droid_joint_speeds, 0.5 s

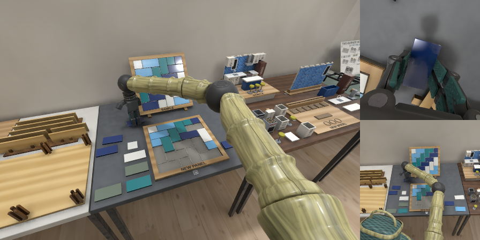R joints 93 9 78 62 -82 -81 -54, 912 85 30, 0 0 -100, 96 27 0, 47. Torso joints 624. Base. Camera 135 -18 624, 76 -16 -63, -21 -98 0

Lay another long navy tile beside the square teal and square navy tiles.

[0.08, 0.19, 0.01, 0.24, 0.03, -0.04, 0.12, 0.66, -0.001, 0.000, 0.000, 0.000]
